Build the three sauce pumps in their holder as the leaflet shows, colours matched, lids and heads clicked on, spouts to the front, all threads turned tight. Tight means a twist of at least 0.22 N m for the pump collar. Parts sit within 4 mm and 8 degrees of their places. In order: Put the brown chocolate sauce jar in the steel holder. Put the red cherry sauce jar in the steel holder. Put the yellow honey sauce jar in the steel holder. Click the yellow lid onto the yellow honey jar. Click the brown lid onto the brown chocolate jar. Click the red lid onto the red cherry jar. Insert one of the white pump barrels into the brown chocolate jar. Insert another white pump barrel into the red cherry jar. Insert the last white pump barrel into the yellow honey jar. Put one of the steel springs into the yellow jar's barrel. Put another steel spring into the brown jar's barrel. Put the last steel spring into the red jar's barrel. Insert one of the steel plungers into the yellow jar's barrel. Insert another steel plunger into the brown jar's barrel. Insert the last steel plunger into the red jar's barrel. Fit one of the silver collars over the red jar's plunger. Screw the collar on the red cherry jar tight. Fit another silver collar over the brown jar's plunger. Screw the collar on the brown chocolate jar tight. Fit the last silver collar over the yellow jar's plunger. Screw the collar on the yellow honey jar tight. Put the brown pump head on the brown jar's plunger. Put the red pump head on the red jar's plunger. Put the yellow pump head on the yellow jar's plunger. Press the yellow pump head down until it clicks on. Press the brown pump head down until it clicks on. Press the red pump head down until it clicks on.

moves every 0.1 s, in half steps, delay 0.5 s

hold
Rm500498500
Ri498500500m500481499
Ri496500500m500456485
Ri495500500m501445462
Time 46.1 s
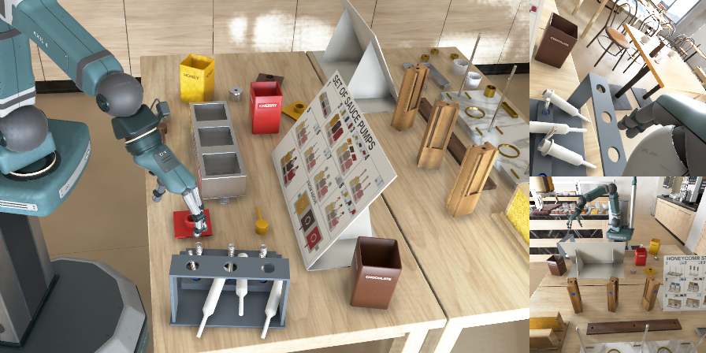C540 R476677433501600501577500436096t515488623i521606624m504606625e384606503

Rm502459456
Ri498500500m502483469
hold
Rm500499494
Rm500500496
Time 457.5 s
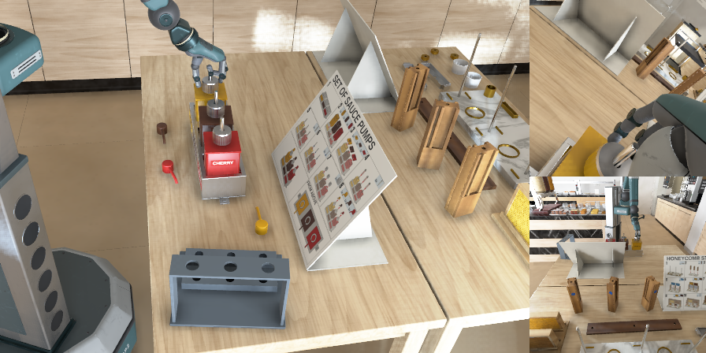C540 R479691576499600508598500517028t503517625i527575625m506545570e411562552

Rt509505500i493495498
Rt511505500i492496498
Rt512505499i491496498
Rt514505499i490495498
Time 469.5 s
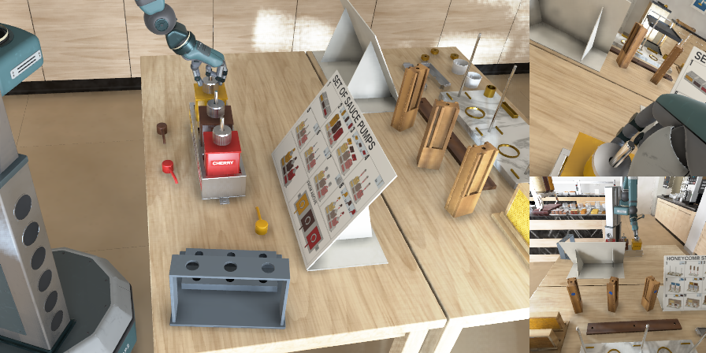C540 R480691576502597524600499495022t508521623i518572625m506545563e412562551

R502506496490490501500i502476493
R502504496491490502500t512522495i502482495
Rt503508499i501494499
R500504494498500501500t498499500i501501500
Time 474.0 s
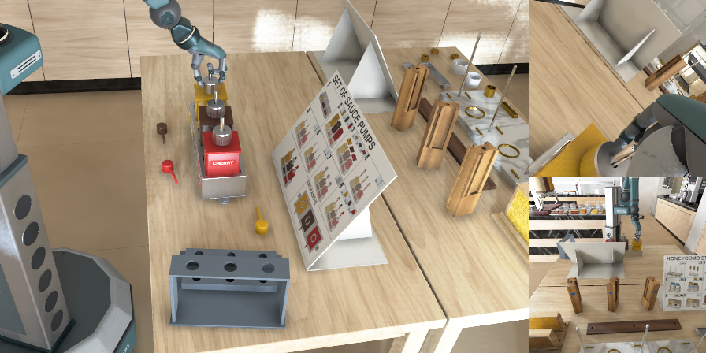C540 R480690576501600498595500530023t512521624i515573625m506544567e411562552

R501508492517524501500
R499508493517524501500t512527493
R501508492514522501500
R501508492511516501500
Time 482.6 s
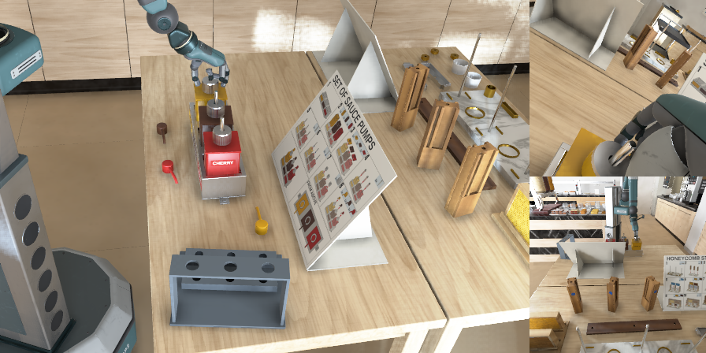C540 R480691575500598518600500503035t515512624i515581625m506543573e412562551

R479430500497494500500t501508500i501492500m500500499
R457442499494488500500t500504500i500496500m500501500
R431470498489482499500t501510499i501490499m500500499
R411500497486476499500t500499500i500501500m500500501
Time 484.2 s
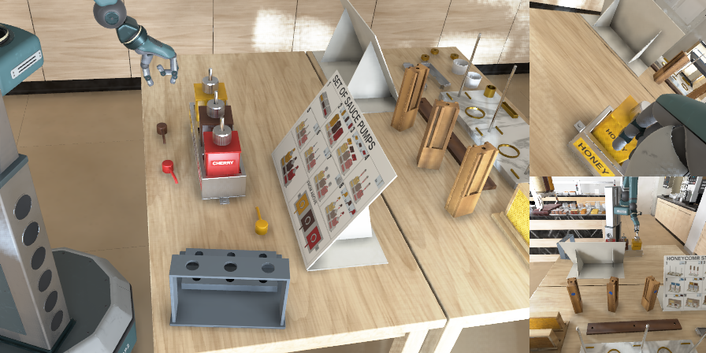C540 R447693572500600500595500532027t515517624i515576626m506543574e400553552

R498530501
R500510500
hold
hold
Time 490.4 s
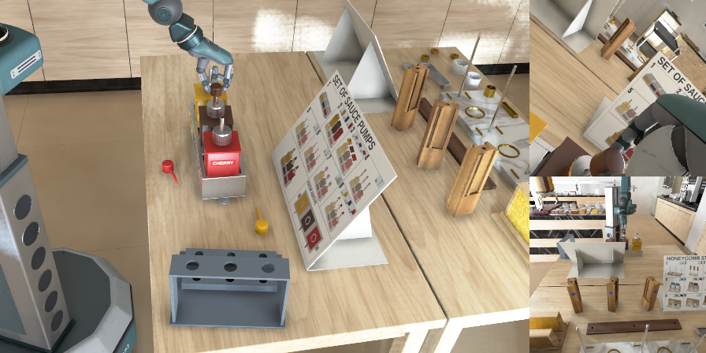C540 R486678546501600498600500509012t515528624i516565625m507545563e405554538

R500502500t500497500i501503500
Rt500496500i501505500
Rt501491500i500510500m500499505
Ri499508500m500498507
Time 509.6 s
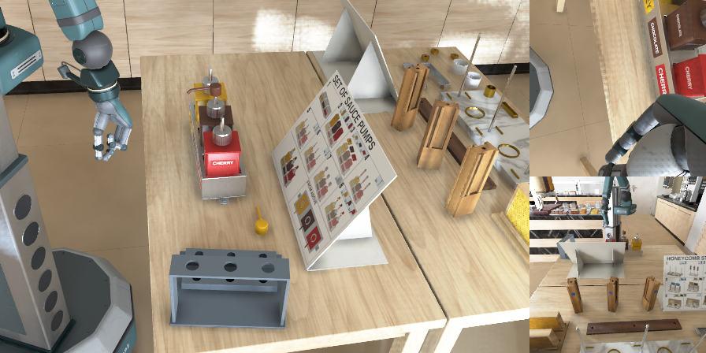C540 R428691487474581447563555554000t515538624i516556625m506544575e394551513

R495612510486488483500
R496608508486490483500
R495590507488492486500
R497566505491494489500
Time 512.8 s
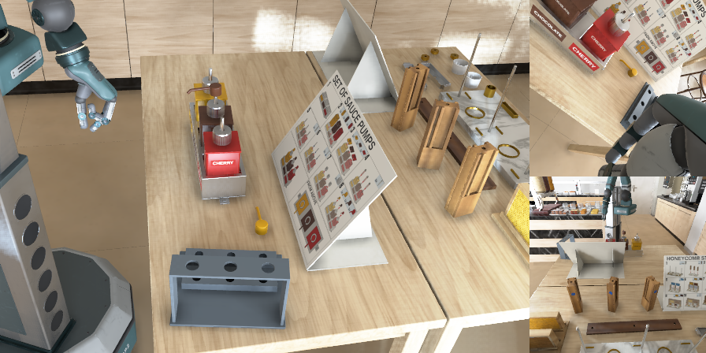C540 R422668488469593480595529490000t515538624i516556625m506544575e367539527

hold
hold
hold
R500504500
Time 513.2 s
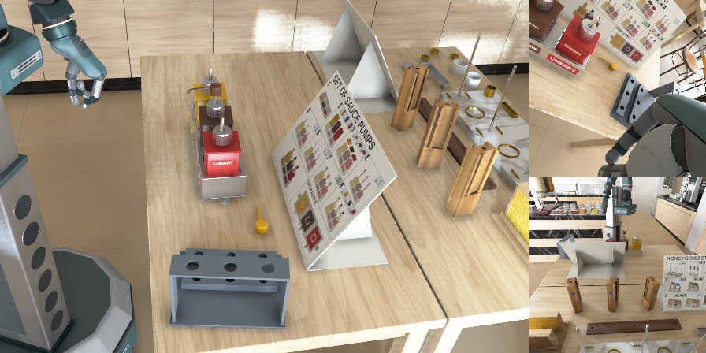C540 R419656490471595491593526474000t515538624i516556625m506544575e355537535

R500510500e500510500
R500516500e498518501
R500522500e497526503
R500528500e498530501
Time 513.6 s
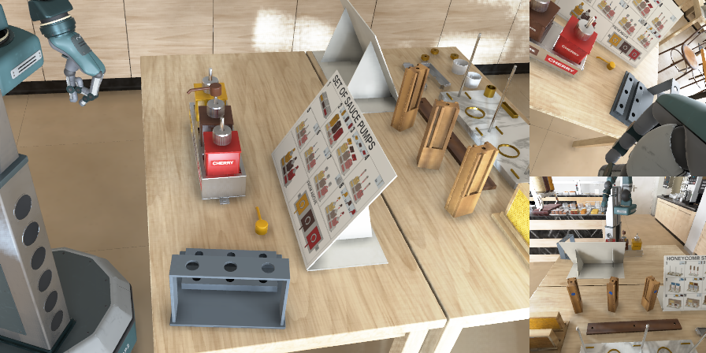C540 R419655490470595492592527473000t515538624i516556625m506544575e354537536

R500536500e500538500
R500542500e502542499
R500548500e505544496
R500554500e508544494
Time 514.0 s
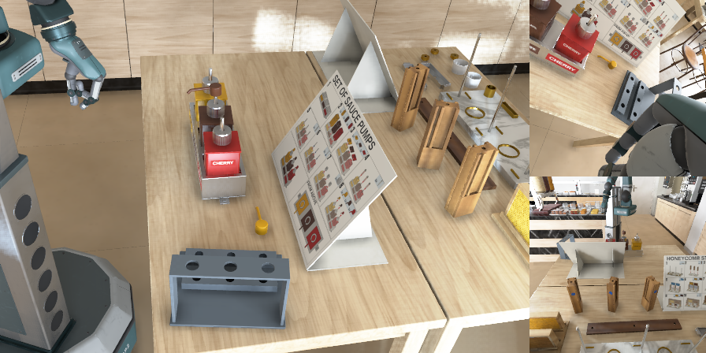C540 R419658490470595492592527473000t515538624i516556625m506544575e354539535

R500552500e505544496
R500548500e502544499
R500542500e498544501
R500544500e500544500
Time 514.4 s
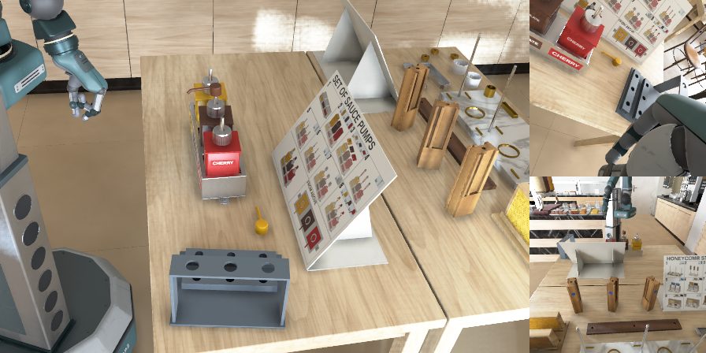C540 R419666490470595492592527473000t515538624i516556625m506544575e354546535

R500544500e500544500
R500542500e498544501
R500542500e498544501
R500544500e500544500
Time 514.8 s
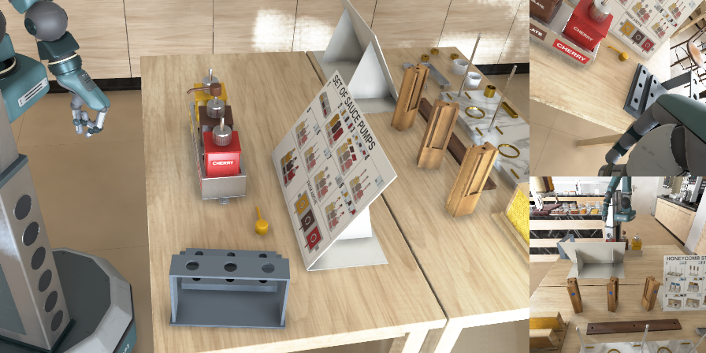C540 R419676490470595492592527473000t515538624i516556625m506544575e355555534

R500544500e500544500
R500544500e500544500
R500544500e500544500
R500542500e498544501
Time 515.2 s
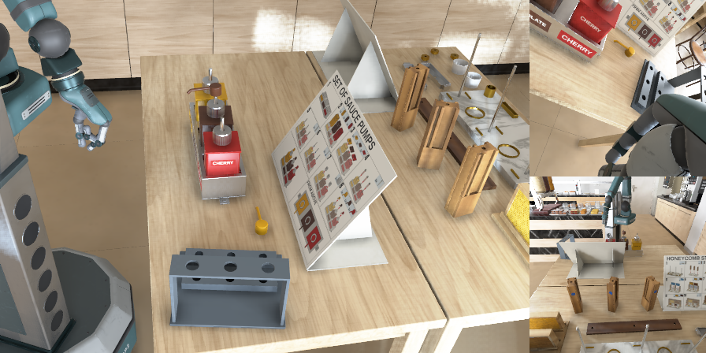C540 R419685490470595492592527473000t515538624i516556625m506544575e355564535

R500544500e500544500
R500544500e500544500
R499544498e500544500
R500542500e498544501
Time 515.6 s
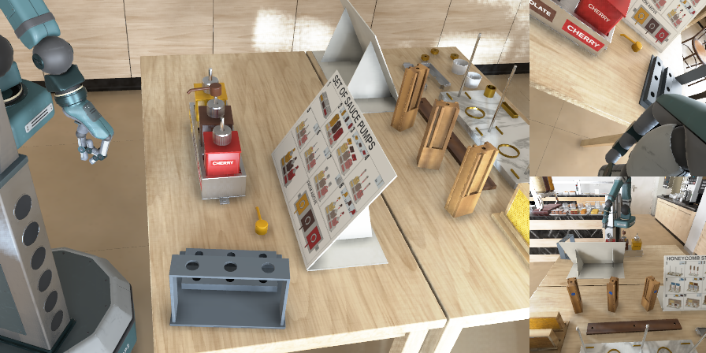C540 R419695490470595492593527473000t515538624i516556625m506544575e355574535

R500544500e500544500
R500544500e500544500
R500544500e498544501
R500544500e500544500
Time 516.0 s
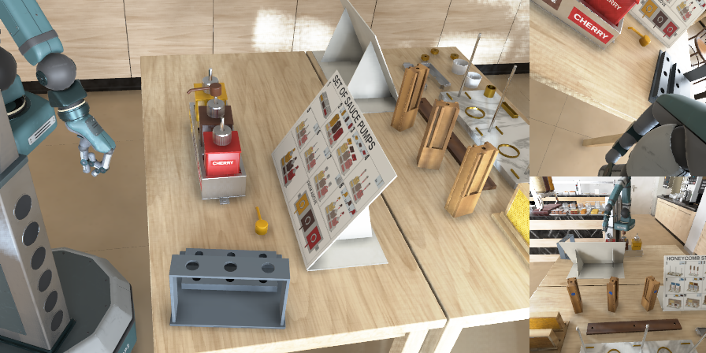C540 R419704490470595492593527473000t515538624i516556625m506544575e355583534

R500544500e500544500
R500544500e500544500
R500542500e498544501
R500544500e500544500
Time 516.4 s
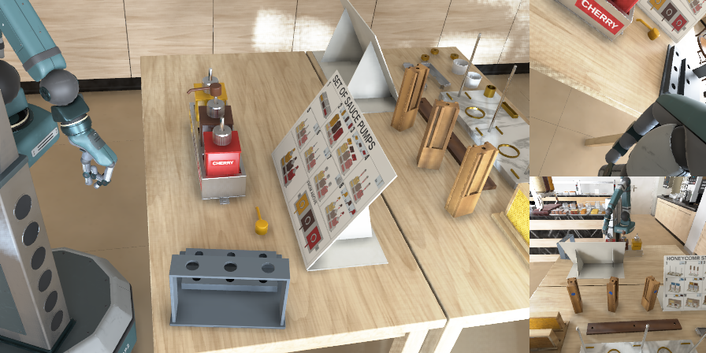C540 R419713490470595492592527473000t515538624i516556625m506544575e355592535

R500544500e500544500
R500544500e500544500
R500542500e500544500
R500542500e500544500
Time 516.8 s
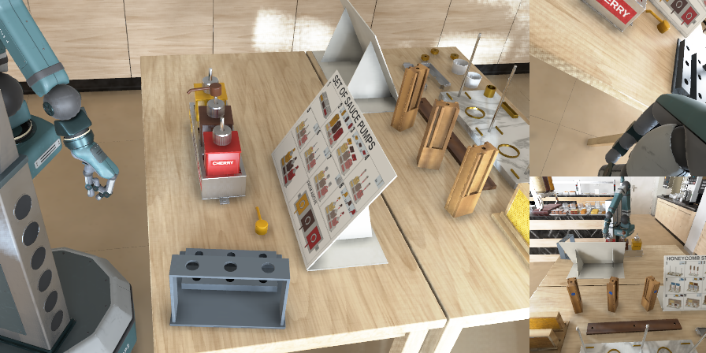C540 R419722490470595492592527473000t515538624i516556625m506544575e355601535

R500544500e500544500
R500544500e500544500
R500544500e500544500
R500542500e498544501
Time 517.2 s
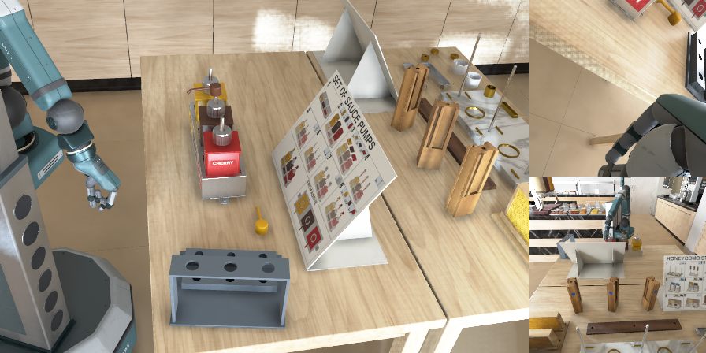C540 R419731490470595492592527473000t515538624i516556625m506544575e355610535

R500544500e500544500
R500544500e500544500
R500542500e498544501
R500536500e494544505
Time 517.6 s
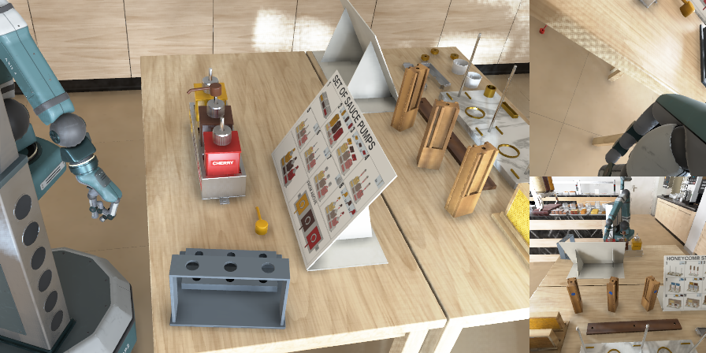C540 R419740490470595492592527473000t515538624i516556625m506544575e355619535

R500530500e490542506
R502522499e494530505
R500516500e498518501
R500510500500500500500
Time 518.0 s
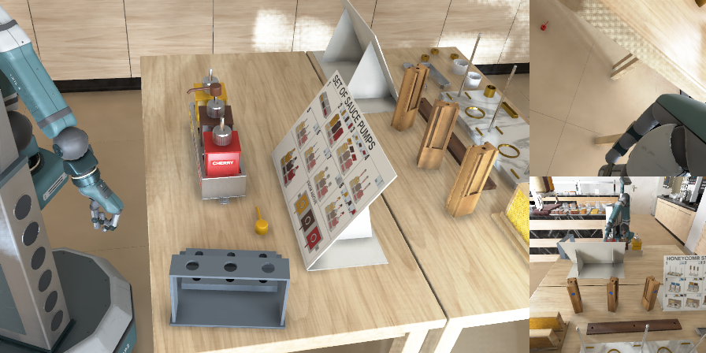C540 R419749490470595492592527473000t515538624i516556625m506544575e355628535

hold
hold
hold
hold
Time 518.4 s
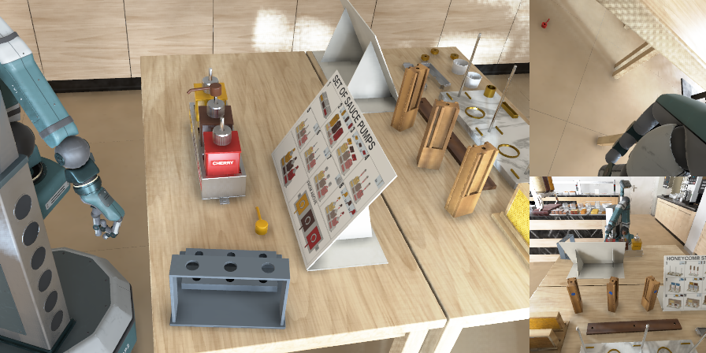C540 R419755490471595492593526473000t515538624i516556625m506544575e354636536

R500504500
R500510500e500512500
R500520500e498522501
R500526500e497530503
R500532500e498534501
R500542500e502540499
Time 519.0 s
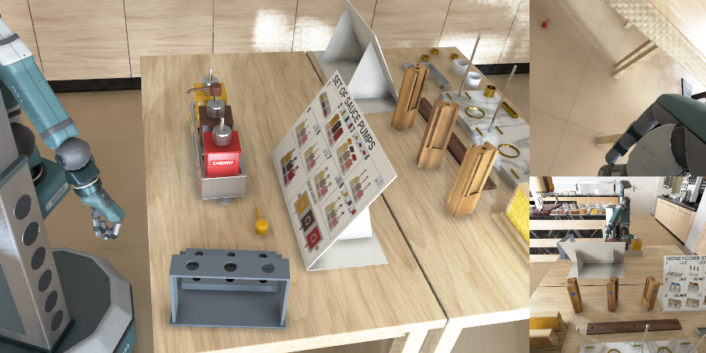C540 R419755490470595492593526473000t515538624i516556625m506544575e354637535

R500550500e505544496
R500554500e508544494
R500550500e506544495
R500544500e502542499
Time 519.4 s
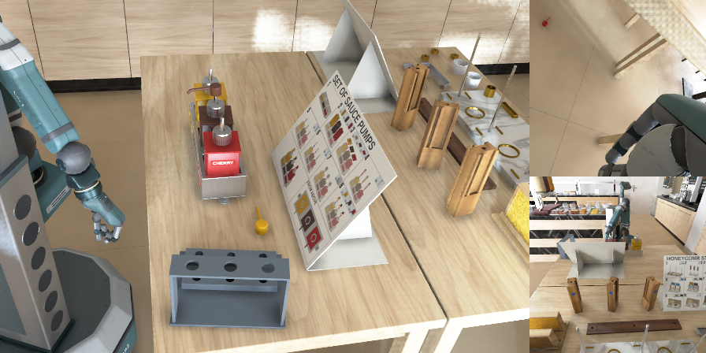C540 R419759490470595492593526473000t515538624i516556625m506544575e354641535

R500542500e498542501
R500542500e498544501
R500544500e498544501
R500544500e500544500
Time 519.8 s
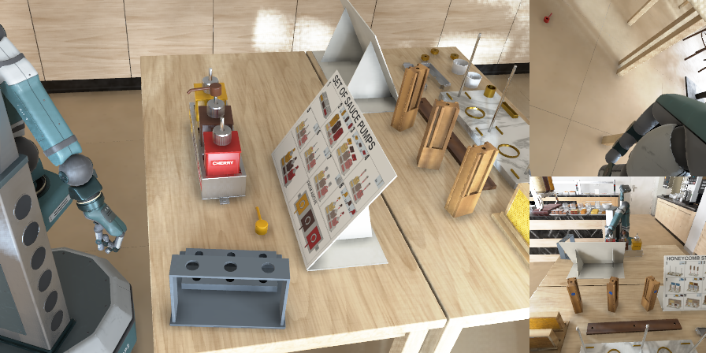C540 R419769490470595492592527473000t515538624i516556625m506544575e355649535

R500546500e502544499
R500544500e500544500
R500544500e500544500
R500542500e498544501
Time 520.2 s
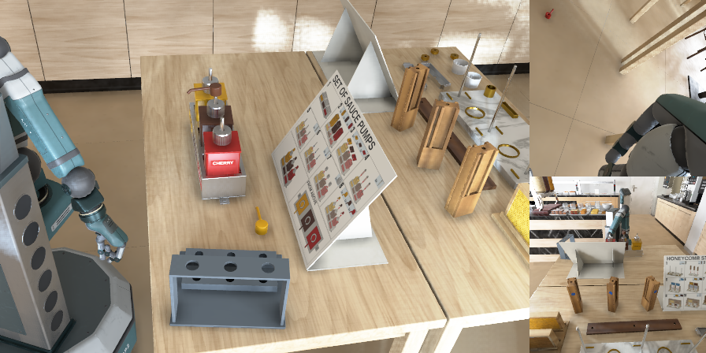C540 R419778490470595492593527473000t515538624i516556625m506544575e355658535

R500546500e502544499
R500544500e500544500
R500542500e498544501
R500544500e500544500
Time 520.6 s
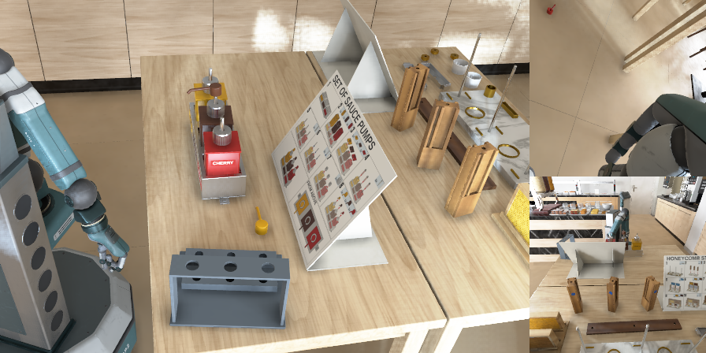C540 R419787490470595492593527473000t515538624i516556625m506544575e355667534

R500544500e500544500
R500542500e498544501
R500542500e498544501
R500546500e502544499
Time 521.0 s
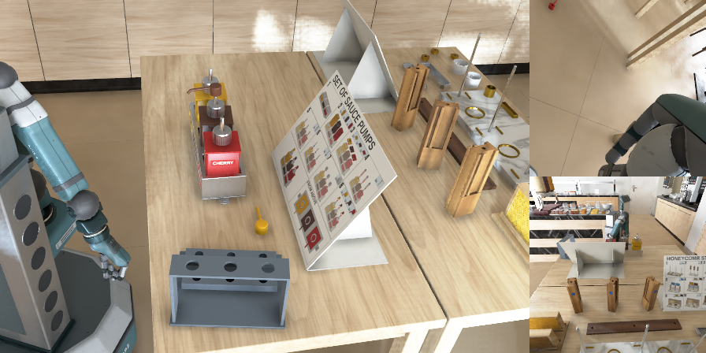C540 R419797490470595492593527473000t515538624i516556625m506544575e355676534

R500544500e500544500
R500542500e500544500
R500544500e500544500
R500544500e500544500
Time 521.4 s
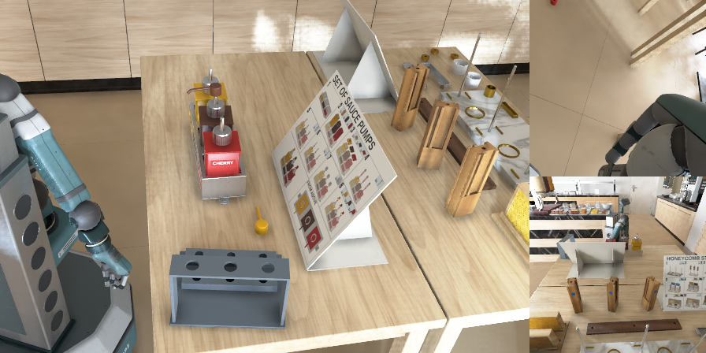C540 R419805490470595492593527473000t515538624i516556625m506544575e355685535

R500542500e498544501
R500542500e498544501
R500544500e500544500
R500546500e502544499
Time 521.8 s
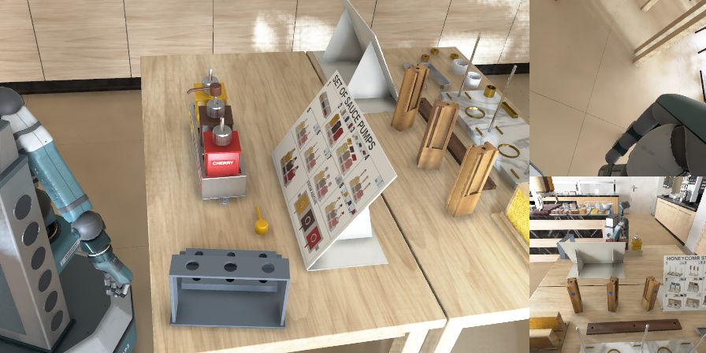C540 R419814490470595492593527473000t515538624i516556625m506544575e355695535

R500544500e500544500
R500542500e498544501
R500540500e497544503
R500538500e495544504
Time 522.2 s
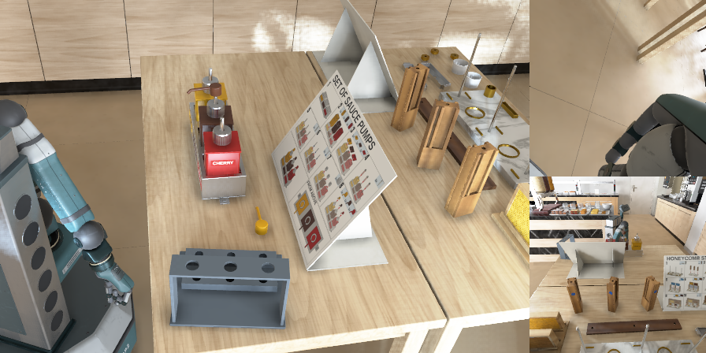C540 R419823490470595492593527473000t515538624i516556625m506544575e355704535

R500530500e492542506
R500522500e494530505
R500514500e498518501
R500508500
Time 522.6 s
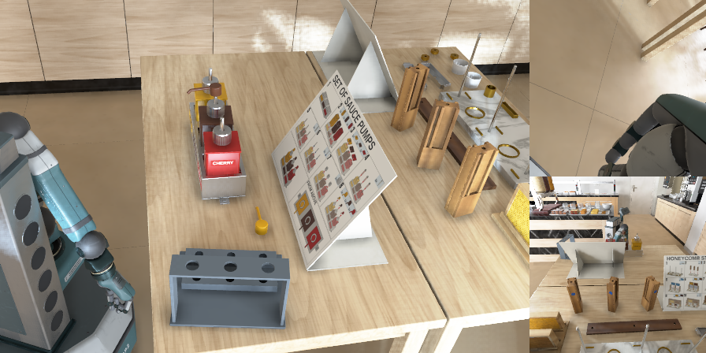C540 R419833490470595492593527473000t515538624i516556625m506544575e355713535

R500504500
hold
hold
hold
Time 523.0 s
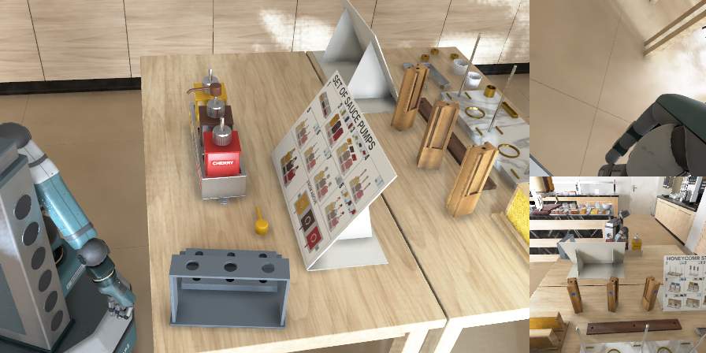C540 R419839490471595492593526473000t515538624i516556625m506544575e354721536

R511502522502496499500t500489500i499511500
R524502548503490497500t500480500i499520500
R536502574506486498500
R545502590507482496500
R548504603506480495500
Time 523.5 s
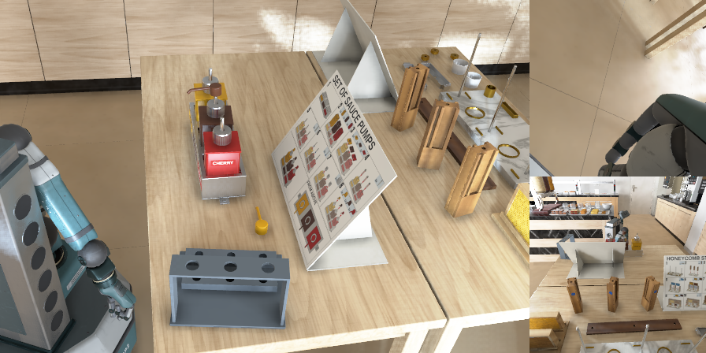C540 R419840490470595492593526473000t515538624i516556625m506544575e354722536

R547508609508482494500
R543510613508484494500
R540512616509484492500
R535516617509484492500
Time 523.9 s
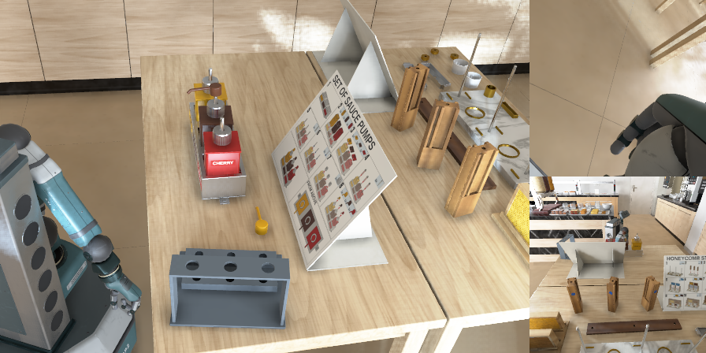C540 R423840498472596492594526479021t515522624i515572625m506544575e353722536

R531520618511486491500
R527522619511486491500
R521524618514488491500
R518526618514488491500
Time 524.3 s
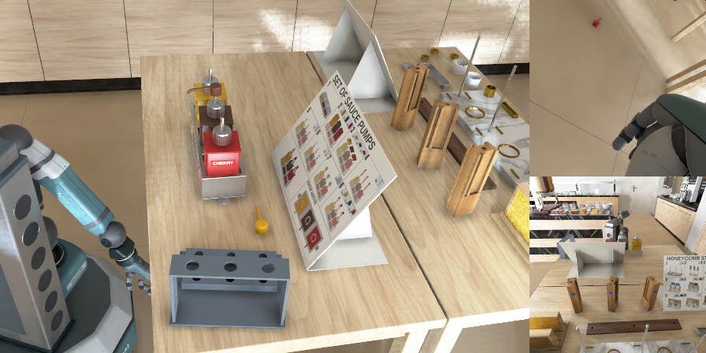C540 R432841518476597493597523493027t515518624i515576625m506544575e355722535

R514526616515490490500
R510528617516490491500
R507530617516492491500
R503534615519492492500
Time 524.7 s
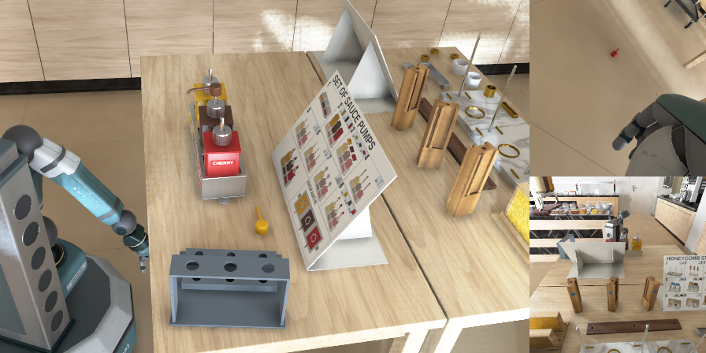C540 R439845539482598497598518505027t515518624i515576625m506544575e361722536

R499536613519494492500
R498538612520494493500
R496538610520496493500
R493540610523496493500
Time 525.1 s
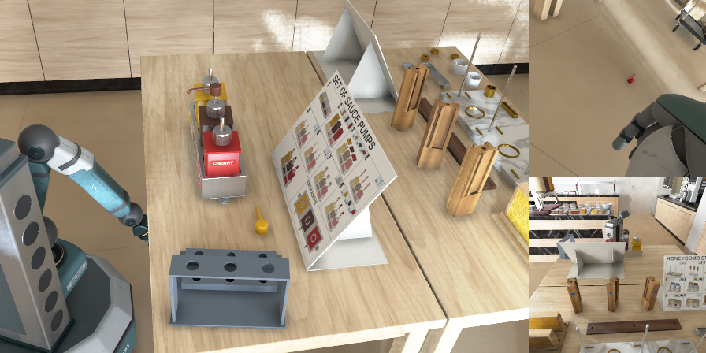C540 R442850561487599504598512514027t515518624i515576625m506544575e371724540

R492542609525498495500
R491546607526500497500
R492548606529502497500
R494552602529502497500
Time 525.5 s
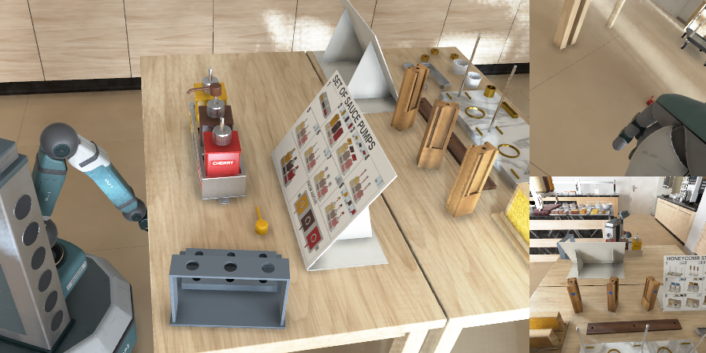C540 R443858583492598516598505519027t515518624i515576625m506544575e382728549

R497554599530504498500
R503558597533506501500
R512562592535510502500
R523564580535514502500
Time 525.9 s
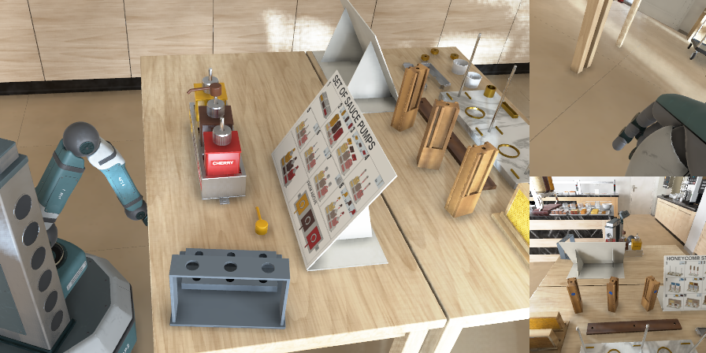C540 R442867608495594533598498521027t515518624i515576625m506544575e394738566

R534564565537516503500
R550560547535520504500
R563558528532522504500
R578552505531524503500
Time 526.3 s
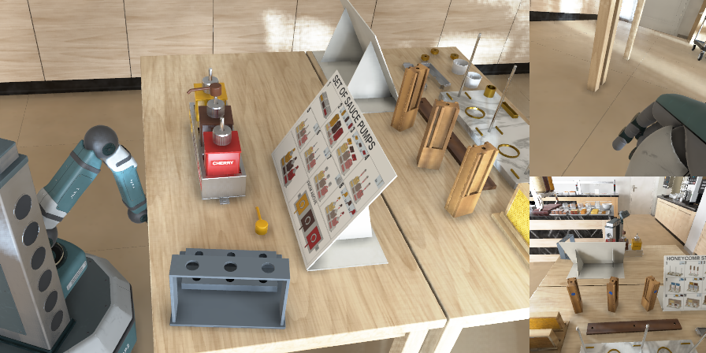C540 R443877626496587549598494518027t515518624i515576625m506544575e400749577

R588550486529526504500
R594542468527528504500
R590538458523526502500
R576528457517522501500
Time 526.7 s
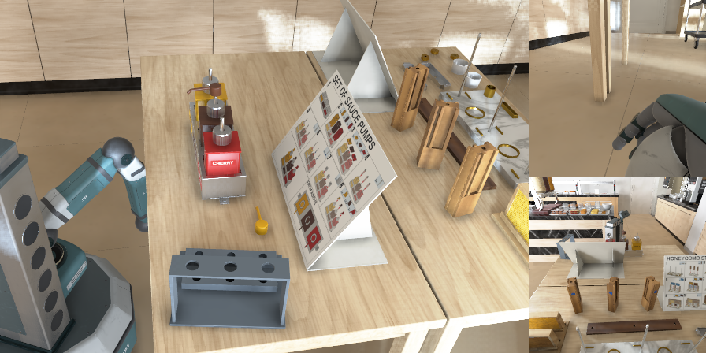C540 R450889641501573569600494506027t515518624i515576625m506544575e408768588

R557520465511516501500
R533510477507510499500
R514504488
hold
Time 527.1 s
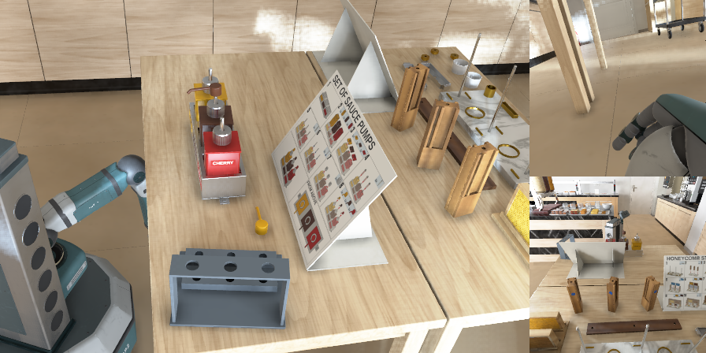C540 R466898640512558581599498487027t515518624i515576625m506544575e417785588

hold
R502500499
hold
B501500497
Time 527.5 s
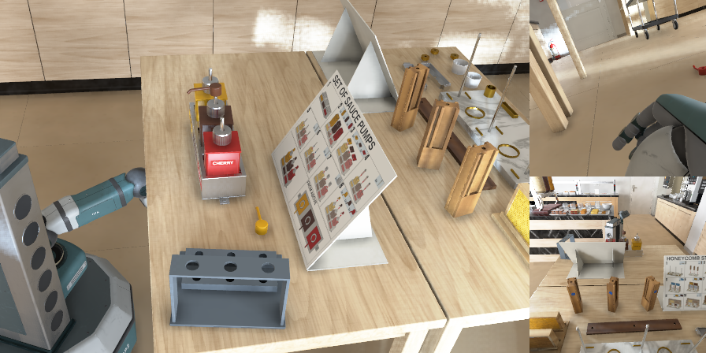C540 R478903634521550584597500476027t515518624i515576625m506544575e423793584

B505500490
B511500478
B517500466
R502500499 B522499456
B526499446
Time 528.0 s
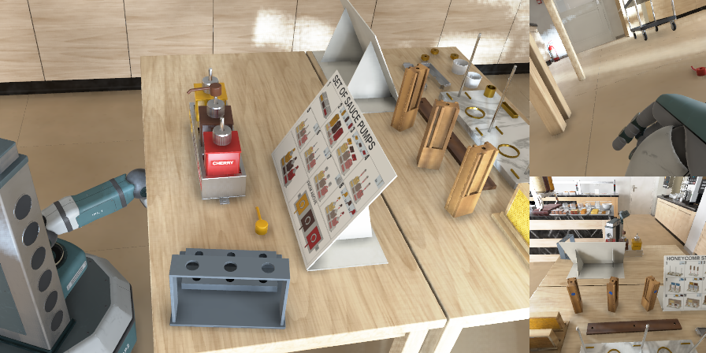C540 R479903634521550584597500475027t515518624i515576625m506544575e423793584

B531498438
R500500500 B535498430
B538497424
R500500497 B539497420
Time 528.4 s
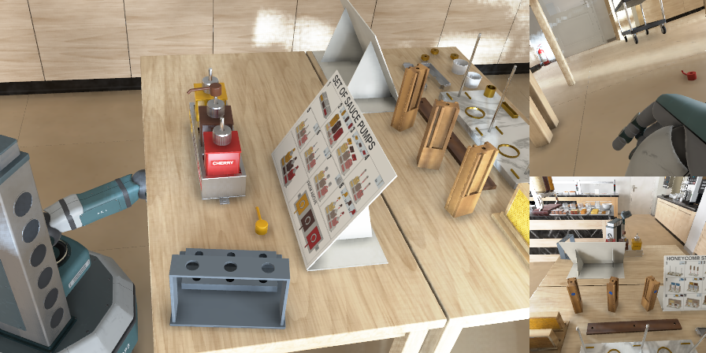C540 R488903629527550582595500468027t515518624i515576625m506544575e427793583

B540497418
R500500500 B540497419
B540497419
B539497422
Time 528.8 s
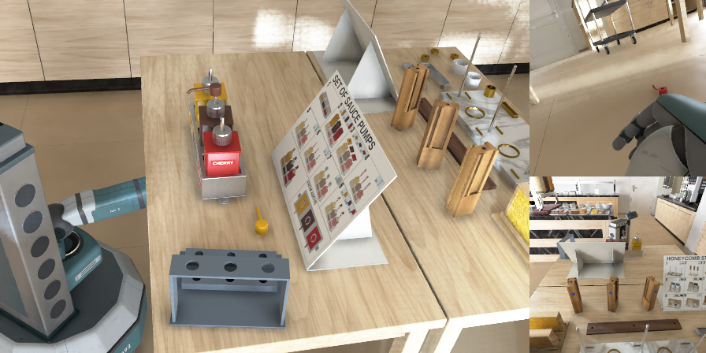C540 R510902613542550576587500451027t515518624i515576625m506544575e441793580

B536497427
B533498434
B529498442
B525498450
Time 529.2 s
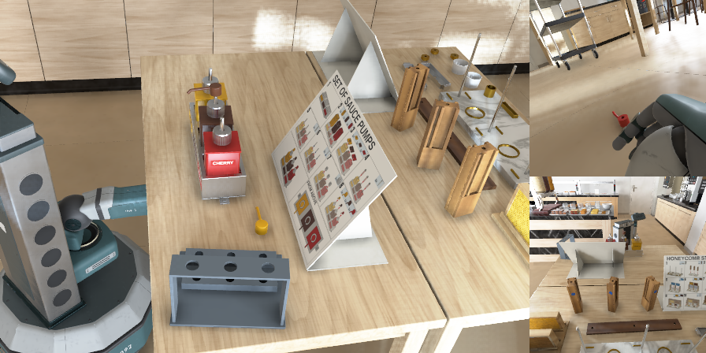C540 R534903588559550563573500432027t515518624i515576625m506544575e459793572

R500500500 B519499460
B514499473
R500498503 B508499484
R500498503
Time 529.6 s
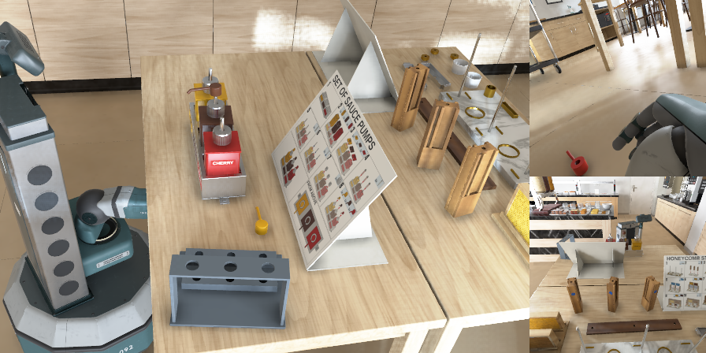C540 R550903560571550549556500417027t515518624i515576625m506544575e475793560

hold
hold
hold
R517502514500496500500 B500500500
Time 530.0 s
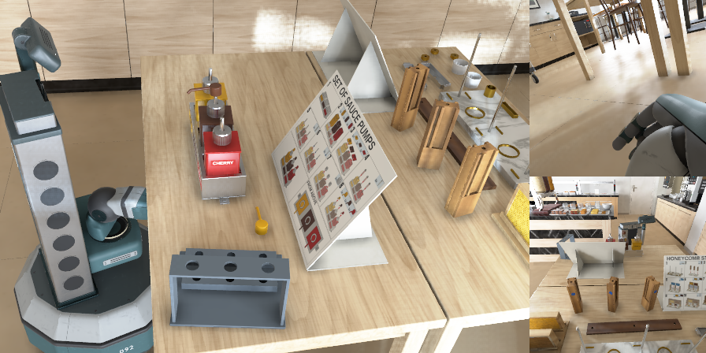C540 R555903549575550543549500413027t515518624i515576625m506544575e480793555

R537506529500494500500
R557512543500490500500
R569514551500490500500
R575518557500488500500
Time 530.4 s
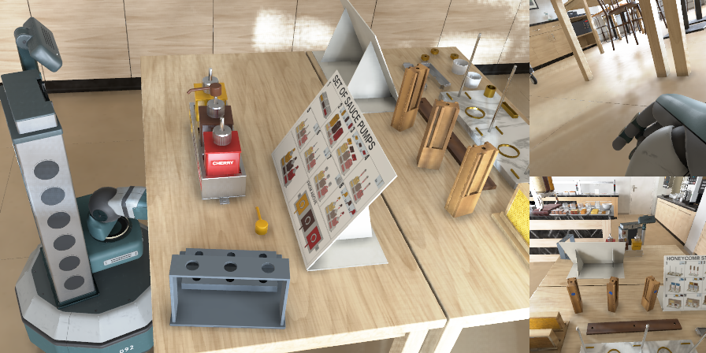C540 R555902549575550543549500413027t515518624i515576625m506544575e480793555

R573524556500490500500
R560534546500492500500
R547542537500494500500
R531544524500496500500
